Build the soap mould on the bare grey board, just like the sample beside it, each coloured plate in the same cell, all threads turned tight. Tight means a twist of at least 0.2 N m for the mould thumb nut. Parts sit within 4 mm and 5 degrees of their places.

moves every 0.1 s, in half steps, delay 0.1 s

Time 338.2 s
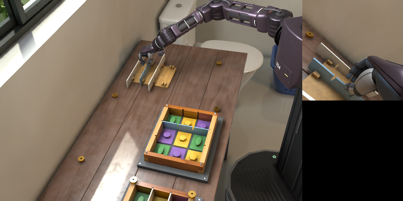C542 R476750598488599504406487531009t513528605i520550605m505551606r491534555l482533550e564692614

hold
R500506498t500496500i500505501m500504500
R503524495500500502500
R506544493
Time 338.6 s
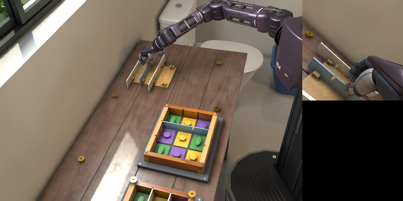C542 R476751597487599505406486531014t513526605i520553606m505553606r491534555l482533550e564693614

R505550495
R503540497
R502520499
R502508499
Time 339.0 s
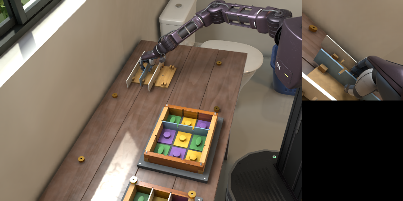C542 R476759597487599504406486531017t513525605i520554606m505554606r491534555l482533550e563696613

hold
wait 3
R500498498
hold
hold
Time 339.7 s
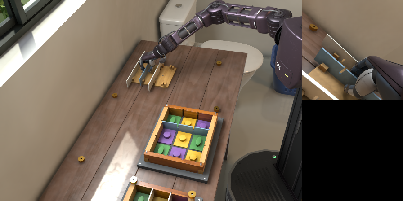C542 R476759597487599504406486531017t513525605i520554606m505555606r491534555l482533550e563696613

hold
Rt500505500i500493499m500494499
hold
Rt500505500i499494500m500494500
Rt500505500i499495500m500495500
